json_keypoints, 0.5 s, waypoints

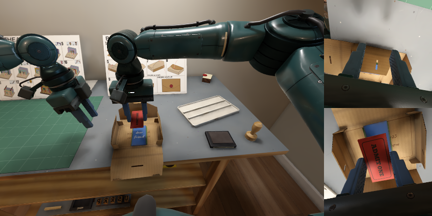R 429 39 96, 1 0 -100, -1 100 0, 39. L 437 184 96, 0 -20 -98, 100 0 0, 40. Base. Head -6 38. Camera 115 -8 373, 78 -8 -62, -10 -99 0
{"right": {"points": [428.5, 39.2, 216.0, 429.4, 9.3, 96.1, 429.1, 68.6, 96.0]}, "left": {"points": [436.3, 208.3, 214.0, 467.0, 184.1, 96.6, 406.6, 184.2, 96.3]}, "base": [0.0, 0.0, 0.000], "head": [-0.105, 0.664]}

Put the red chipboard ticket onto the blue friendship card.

{"right": {"points": [429.6, 40.3, 192.1, 430.3, 13.5, 71.9, 430.2, 68.9, 72.3]}, "left": {"points": [436.3, 208.1, 214.0, 466.9, 183.9, 96.6, 406.6, 184.0, 96.4]}, "base": [0.1, 0.1, 0.000]}
